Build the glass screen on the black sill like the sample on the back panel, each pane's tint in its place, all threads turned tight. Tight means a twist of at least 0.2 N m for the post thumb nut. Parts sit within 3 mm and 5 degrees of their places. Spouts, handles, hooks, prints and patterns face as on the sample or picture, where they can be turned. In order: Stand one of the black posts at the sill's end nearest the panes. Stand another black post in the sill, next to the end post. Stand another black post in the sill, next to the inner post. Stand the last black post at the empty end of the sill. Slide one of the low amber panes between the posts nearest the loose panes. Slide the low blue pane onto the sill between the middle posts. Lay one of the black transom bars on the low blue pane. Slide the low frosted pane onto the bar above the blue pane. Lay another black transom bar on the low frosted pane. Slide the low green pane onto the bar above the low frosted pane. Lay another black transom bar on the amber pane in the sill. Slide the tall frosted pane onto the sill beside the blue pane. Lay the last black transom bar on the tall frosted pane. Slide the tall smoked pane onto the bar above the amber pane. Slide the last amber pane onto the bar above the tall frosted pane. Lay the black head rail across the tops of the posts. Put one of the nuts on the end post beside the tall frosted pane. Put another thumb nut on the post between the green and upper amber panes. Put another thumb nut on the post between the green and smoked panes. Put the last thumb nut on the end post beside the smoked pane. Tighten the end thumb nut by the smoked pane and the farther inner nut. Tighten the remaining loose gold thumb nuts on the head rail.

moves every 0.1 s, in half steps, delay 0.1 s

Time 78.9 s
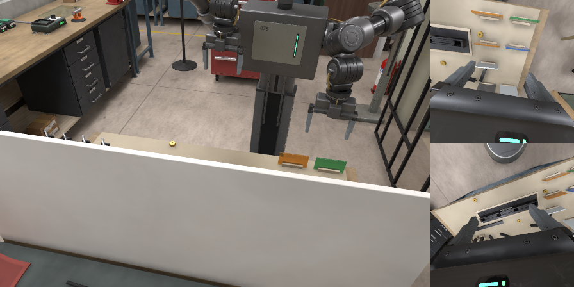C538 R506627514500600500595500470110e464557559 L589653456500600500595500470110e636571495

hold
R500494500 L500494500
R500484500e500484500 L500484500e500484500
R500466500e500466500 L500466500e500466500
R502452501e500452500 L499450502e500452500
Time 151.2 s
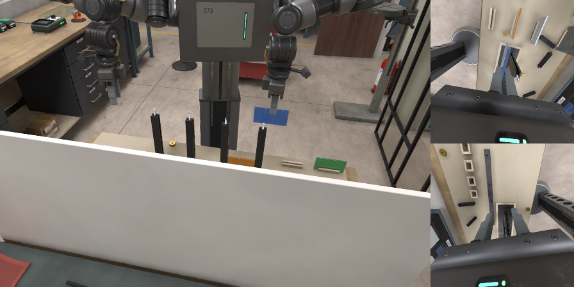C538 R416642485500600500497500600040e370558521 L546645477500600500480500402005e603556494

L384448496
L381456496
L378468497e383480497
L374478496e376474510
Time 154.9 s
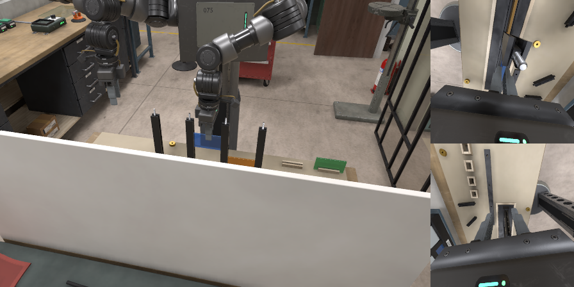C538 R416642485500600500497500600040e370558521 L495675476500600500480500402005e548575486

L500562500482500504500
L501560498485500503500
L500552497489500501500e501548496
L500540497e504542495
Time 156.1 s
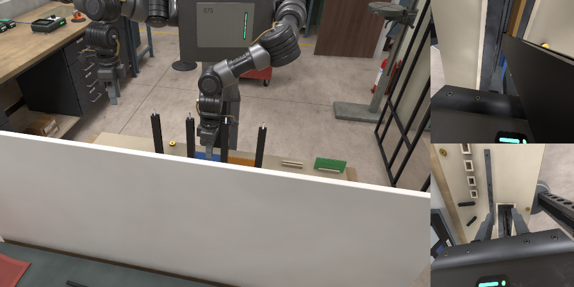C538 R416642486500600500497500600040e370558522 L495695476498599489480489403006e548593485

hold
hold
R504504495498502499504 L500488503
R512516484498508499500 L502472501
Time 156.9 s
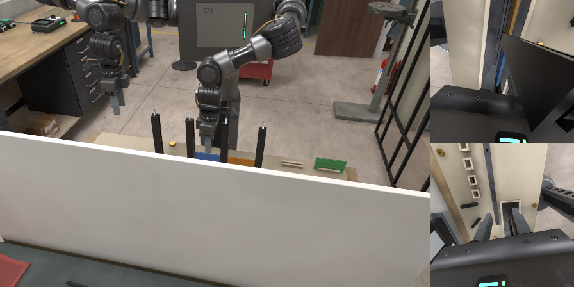C538 R421649478500600500508500600044e374560515 L495684476499600494480494402025e549587484

R553576422498538499500 L502378501510500497500e509412512
R553576425498538499500 L503376502504500498500e511410516
R552576427497536500500 L513380505e523416516
R552576424499536502500 L531388506500498500500e540418516
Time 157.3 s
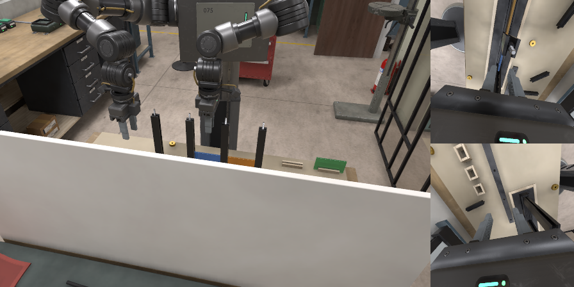C538 R431664464500600501532499595044e386567500 L496661475500600500480500402025e551571486

R554576421500538500500 L559404508500496500500e561412520
R554576421498538499500 L587428512500494500500e585424518
R556576422498538499500 L609454516503494500515e605448511
R553576422497538500500 L619478519503492500500e616474507
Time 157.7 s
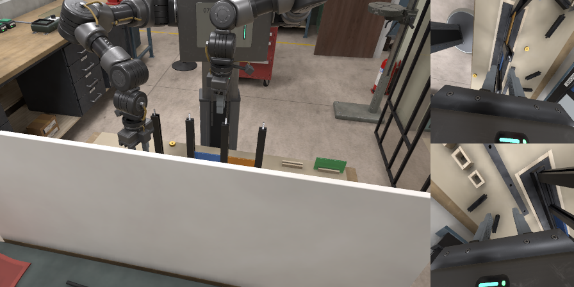C538 R440678449500600501554499584044e400578488 L507644477500600499482499402025e562555490

R554576421497538500500 L622494519503492500500
R553578422499536502500 L623502518500492500500
R552576424500536500500 L622502519500492500500
R549572427498534499500 L622500519500492500500
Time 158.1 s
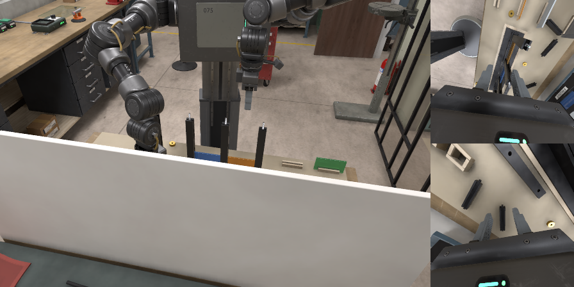C538 R450693434500600501572499569044e418591480 L530642481500600500487499401040e585551491

R541560438497530500500 L621500521501494498500
R528544454497522500500 L622500519501494498500e612500542
R518524471497514500500 L621500521501492498500e610500550
R507510488 L621498521500492500500e610504558
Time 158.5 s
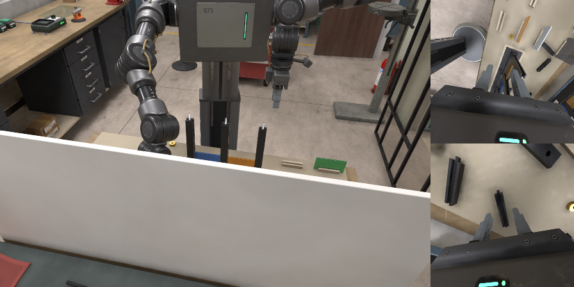C538 R458704424500600501583500555044e440606477 L554642484500600500492500400040e607552497

L618498521500492500500e605500567
R497500500500500500500 L621498521501492498500e596492575
L622500519501492498500e591500579
L620500518501492498500e591514579
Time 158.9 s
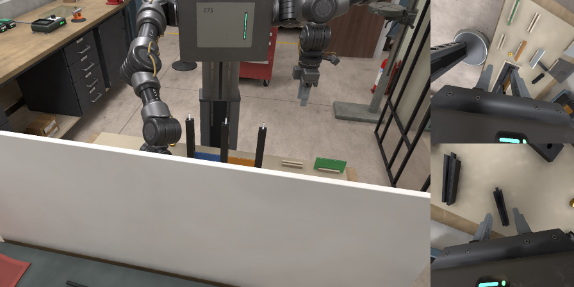C538 R458705423500600500584500554044e443608478 L577642488500600500497500400040e627552510

L618500518500494500500e585524579
L613500517498494499500e578528579
L596500517498494499500e558522568
L570500511e540520549
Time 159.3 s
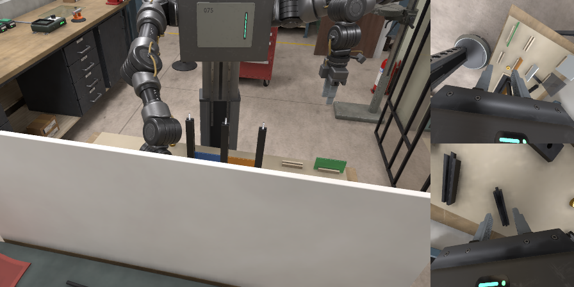C538 R458704423500600500584500554044e443608478 L599642491499600500502500400040e644556525

L541498506501498498500
R498500499 L519500502501498498500
hold
L498500499
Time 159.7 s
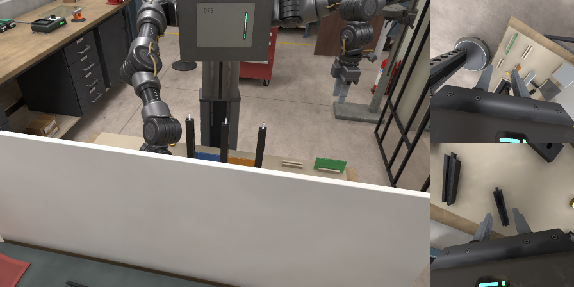C538 R458704423500600500584500554044e443608478 L606642493500600500504500400040e650559532

hold
hold
hold
R500514500
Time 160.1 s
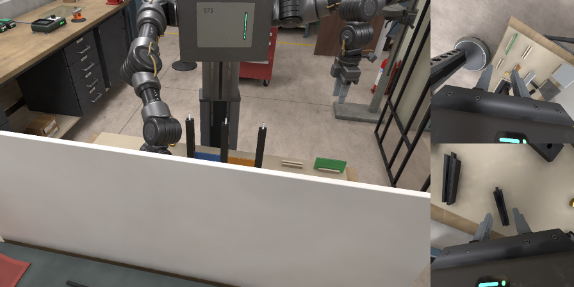C538 R458704423500600500584500554044e443608478 L606642493500600500504500400040e650559532

R498528499
R500544500 L500500500
R501546498
R500544500
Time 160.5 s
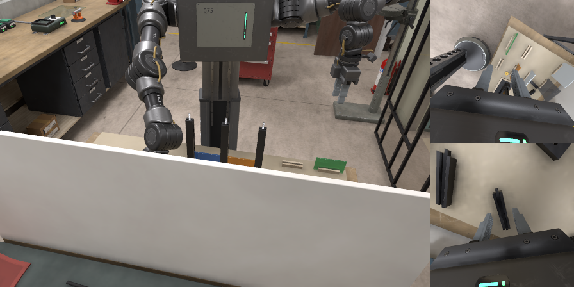C538 R458710423500600500584500554044e446612479 L606642493500600500504500400040e650559532

R500530500e521530509
R500516500e509514505
Re502504501
hold
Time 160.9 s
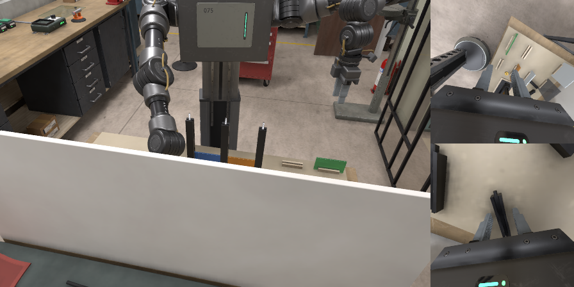C538 R458715423500600500584500554044e451619480 L606642493500600500504500400040e650559532

R500500500500500500460
R500500500500500500460
R500500500500500500460
R500500500500500500463
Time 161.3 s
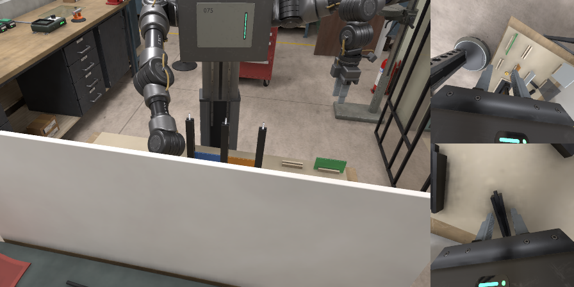C538 R458715423500600500584500554030e451619481 L606642493500600500504500400040e650559532

hold
hold
R500496500
R500482500
R502462504
